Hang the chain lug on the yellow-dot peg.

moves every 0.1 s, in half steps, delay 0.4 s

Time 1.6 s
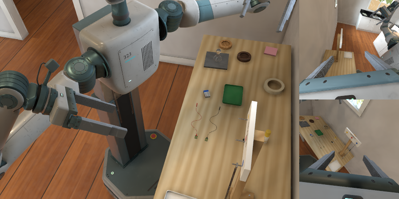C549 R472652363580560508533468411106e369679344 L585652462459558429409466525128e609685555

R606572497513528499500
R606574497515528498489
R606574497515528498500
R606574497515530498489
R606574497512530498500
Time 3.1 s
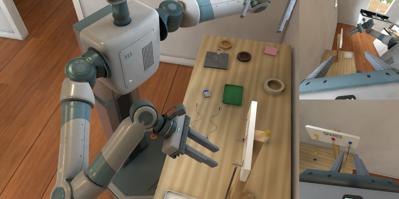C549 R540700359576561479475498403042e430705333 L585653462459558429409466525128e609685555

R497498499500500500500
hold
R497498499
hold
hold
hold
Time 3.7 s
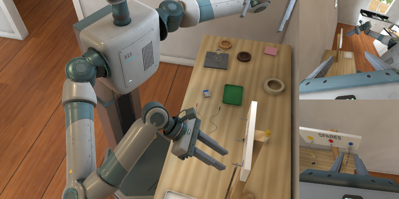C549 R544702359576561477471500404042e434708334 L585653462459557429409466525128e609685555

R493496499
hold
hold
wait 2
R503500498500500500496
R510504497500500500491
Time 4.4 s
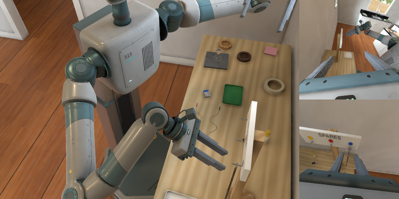C549 R544702358576561477471500404042e434707334 L585653462459557429409466525128e609685555

R524510493
R534516490500500500496
R538518490
R536514491500500500496
R527508491
R519504494
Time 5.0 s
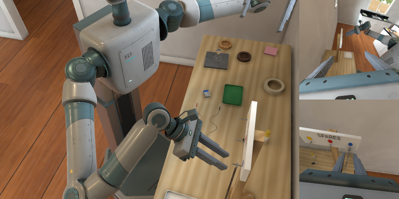C549 R546703357576561477471500404029e436709335 L585653462459557429409466525128e609685555

hold
R502500499
hold
R497498499500500500475
hold
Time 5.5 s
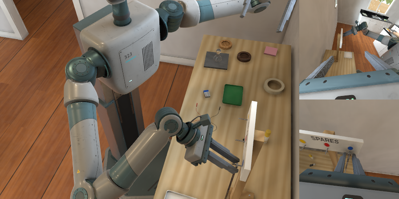C549 R554706355576561477471500404025e440710336 L585653462459557429409466525128e609685555

hold
hold
hold
hold
hold
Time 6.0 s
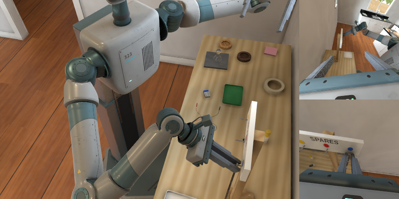C549 R554706355576561477471500404015e440710336 L585653462459557429409466525128e609685555

hold
hold
hold
R492496502
R489494504
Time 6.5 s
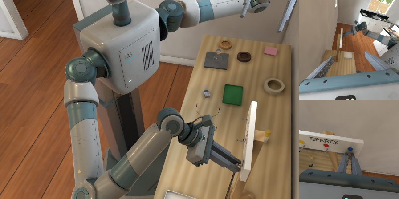C549 R554706355576561477471500404015e440710336 L585653462459557429409466525128e609685555

R481494506
R477496508
R474498508
R474498508
R474498510
R476498514
R478498526
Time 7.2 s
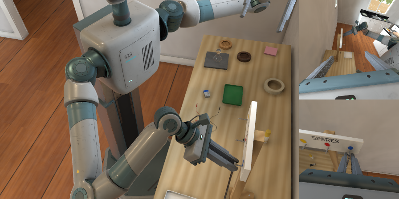C549 R551706356576561477471500404015e438710336 L585653462459557429409466525128e609685555

R483498539
R490498559
R496498574
R504498585
R513498587e583496520
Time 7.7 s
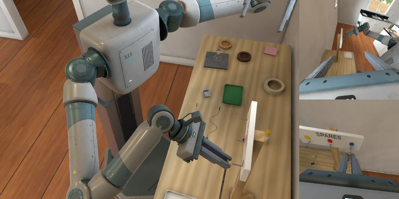C549 R547706360576561477471500404015e437710335 L585653462459557429409466525128e609685555

R521498587e590494525
R526498586e588478521
R529498584e583456517
R531496583e576434512
R532496576e570422513
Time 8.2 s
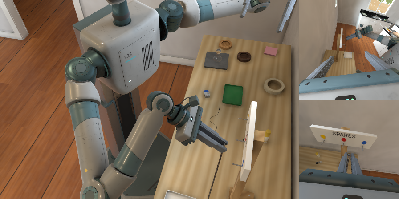C549 R548706376576561477471500404015e453710339 L585653462459557429409466525128e609685555

R529496568e562436516
R525498552e547454515
R521498537502500499500e536468514
R515498519e516474505
R510498506e503478498
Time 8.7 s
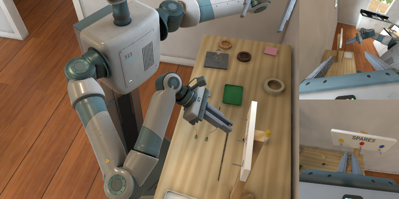C549 R556706394575561476470499404015e470697342 L585653462459557429409466525128e609685555

R506496499e498484497
R503498498
R502498499
hold
hold
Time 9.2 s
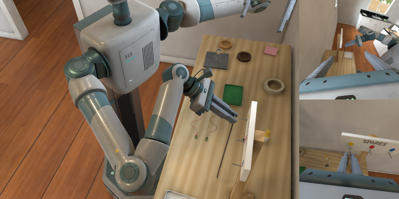C549 R561706400576561477470500404015e475690344 L585653462459557429409466525128e609685555

hold
hold
hold
hold
hold
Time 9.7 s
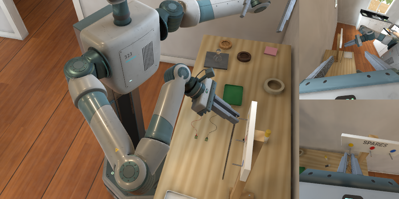C549 R562706400576561477471500404015e475690344 L585653462459557429409466525128e609685555

hold
hold
hold
hold
hold
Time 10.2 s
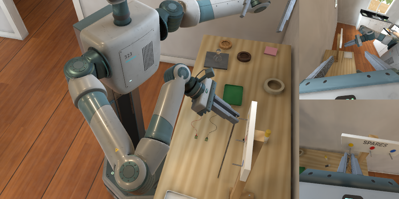C549 R562706400576561477471500404015e475690344 L585653462459557429409466525128e609685555

hold
R497498499
R499496498
R502496496
R505496497
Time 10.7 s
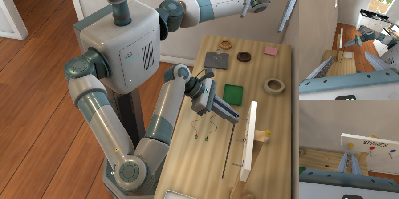C549 R562706400576561477471500404015e475690344 L585653462459557429409466525128e609685555

R507498496
R508498498
R508498498
R508498498
R507498496
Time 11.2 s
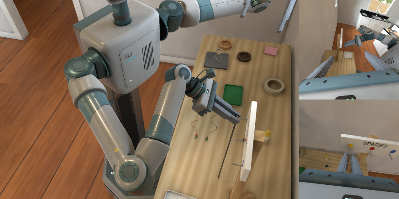C549 R563706400576561477470500404015e475690344 L585653462459557429409466525128e609685555

R507498496
R507500496
R508502498
R506502499
hold
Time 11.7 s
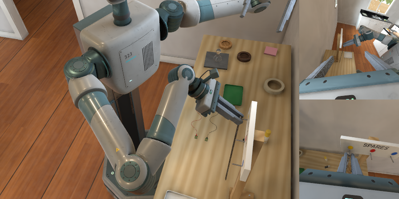C549 R565706399576561477471500404015e475690344 L585653462459557429409466525128e609685555

hold
hold
hold
hold
hold
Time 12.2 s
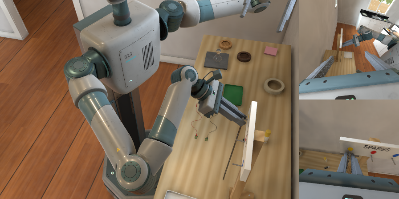C549 R567706398576561477471500404015e476691344 L585653462459557429409466525128e609685555

hold
hold
hold
hold
hold
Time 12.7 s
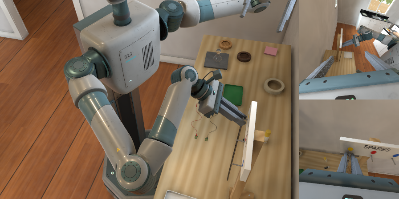C549 R567706398576561477471500404015e476691344 L585653462459557429409466525128e609685555

hold
hold
R496498500500500500519
hold
hold
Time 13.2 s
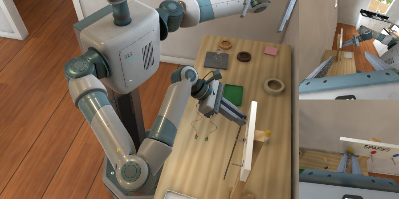C549 R567706398576561477471500404015e476691344 L585653462459557429409466525128e609685555

hold
R496498500499500498511
R489494501
R480490505500500500511
R464474509
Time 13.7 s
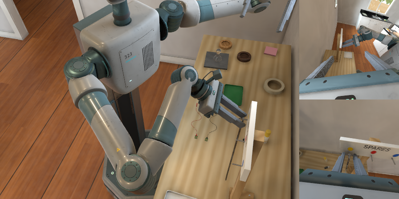C549 R567706398576561477471500404034e476691344 L585653462459557429409466525128e609685555

R450458512500500500512
R444434515e496436493
R451416514500500500511e490396490 Le501500497
R459406512e490390494
R465410508500500500511e486396499
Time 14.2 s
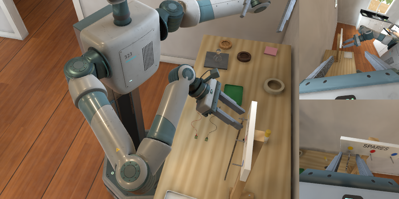C549 R564704399576561477471500404068e475688344 L585653462459557429409466525128e609685555

R473428506e486424499
R481448504e489446501
R488472502
hold
hold
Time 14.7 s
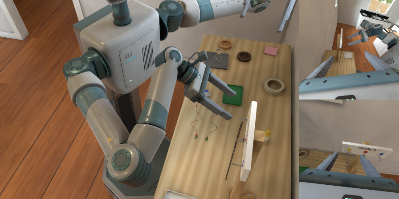C549 R554686402576561477471500404090e473667342 L585653462459557429409466525128e609685555

hold
hold
hold
hold
hold
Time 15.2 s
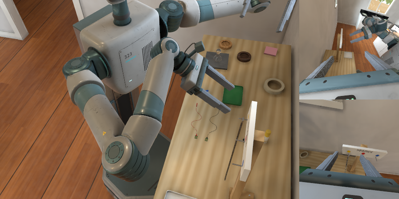C549 R553681402576561477471500404090e472663343 L585653462459557429409466525128e609685555

hold
hold
hold
hold
hold
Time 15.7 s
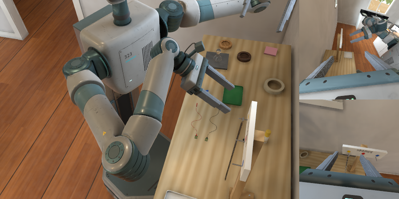C549 R553681403576561477471500404090e472663343 L585653462459557429409466525128e609685555

hold
hold
hold
hold
hold
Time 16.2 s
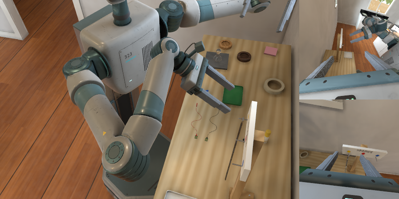C549 R553681403576561477471500404090e472663343 L585653462459557429409466525128e609685555

done
